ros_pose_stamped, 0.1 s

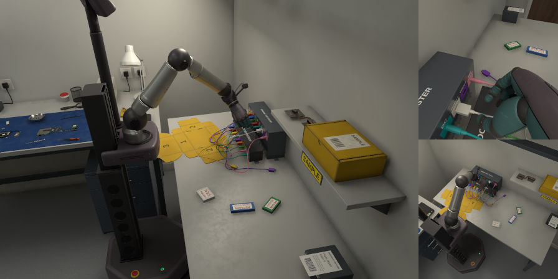R 642 31 1011, 53 0 -85, -3 -100 -3, 13, tips 15 27 124, 15 67 126, 7 43 73, -10 40 66, -21 39 59. Base. Camera 205 -1341 1819, 13 84 -53, 98 -17 -4
pose: {position: {x: 0.6415, y: 0.0311, z: 1.0109}, orientation: {x: -0.961, y: 0.019, z: -0.274, w: 0.008}}
gripper: {position: 0.0127}
thumb: {thumb_x: 0.0148, thumb_y: 0.0273, thumb_z: 0.1243}
index: {index_x: 0.0150, index_y: 0.0667, index_z: 0.1257}
middle: {middle_x: 0.0067, middle_y: 0.0433, middle_z: 0.0734}
ring: {ring_x: -0.0096, ring_y: 0.0400, ring_z: 0.0657}
little: {little_x: -0.0215, little_y: 0.0394, little_z: 0.0593}
base: {forward: 0.0000, left: 0.0000, turn_left: 0.000}

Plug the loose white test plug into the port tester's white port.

pose: {position: {x: 0.6353, y: 0.0313, z: 1.0137}, orientation: {x: -0.966, y: -0.002, z: -0.259, w: 0.001}}
gripper: {position: 0.0122}
thumb: {thumb_x: 0.0142, thumb_y: 0.0273, thumb_z: 0.1245}
index: {index_x: 0.0148, index_y: 0.0665, index_z: 0.1257}
middle: {middle_x: 0.0057, middle_y: 0.0431, middle_z: 0.0742}
ring: {ring_x: -0.0096, ring_y: 0.0400, ring_z: 0.0658}
little: {little_x: -0.0213, little_y: 0.0394, little_z: 0.0594}
base: {forward: 0.0001, left: 0.0000, turn_left: 0.000}
